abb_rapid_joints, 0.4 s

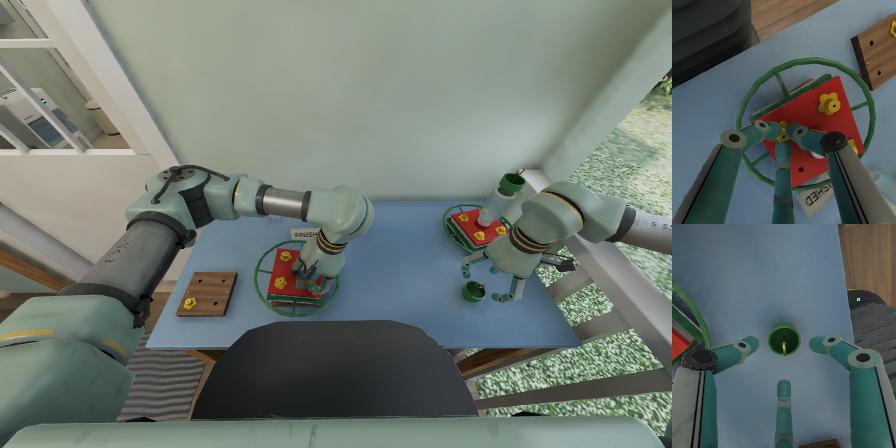R joints 91 75 -103 126 -126 95 74, 361 -368 93, 0 0 -100, -63 78 0, 65, tips 0 -40 147, 35 20 147, -35 20 147. L joints 81 11 -94 112 138 -137 65, 363 57 91, -6 34 -94, -1 94 34, 8, tips 0 11 148, 12 -4 146, -10 -7 145. Torso joints 365. Base. Camera 104 -3 597, 66 -1 -75, -1 -100 0
T_ROB_R: MoveAbsJ [91.1,74.8,-103.4,125.7,-126.0,95.4,74.0], vmax, fine, tool0;
T_ROB_R: g_MoveTo 64.9;
T_ROB_R: Set_thumb [0.0,-40.3,146.8];
T_ROB_R: Set_index [34.9,20.4,146.6];
T_ROB_R: Set_middle [-35.1,20.4,146.7];
T_ROB_L: MoveAbsJ [80.6,10.9,-93.6,112.0,138.3,-136.8,65.3], vmax, fine, tool0;
T_ROB_L: g_MoveTo 8.4;
T_ROB_L: Set_thumb [0.0,11.5,147.6];
T_ROB_L: Set_index [11.8,-4.4,145.6];
T_ROB_L: Set_middle [-10.2,-7.3,145.3];
Set_torso [365.3];
Set_base [0.0,0.0,0.0];

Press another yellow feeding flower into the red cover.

T_ROB_R: MoveAbsJ [90.8,74.7,-103.5,125.7,-126.1,95.1,74.3], vmax, fine, tool0;
T_ROB_R: Set_thumb [0.0,-40.7,146.9];
T_ROB_R: Set_index [35.2,20.1,146.6];
T_ROB_R: Set_middle [-35.4,20.6,146.7];
T_ROB_L: MoveAbsJ [83.3,7.1,-99.0,108.8,139.2,-135.0,65.3], vmax, fine, tool0;
T_ROB_L: g_MoveTo 0.0;
T_ROB_L: Set_thumb [0.0,8.5,146.6];
T_ROB_L: Set_index [7.2,-2.6,143.6];
T_ROB_L: Set_middle [-5.8,-5.2,143.3];
Set_torso [367.5];
Set_base [0.1,-0.1,0.0];
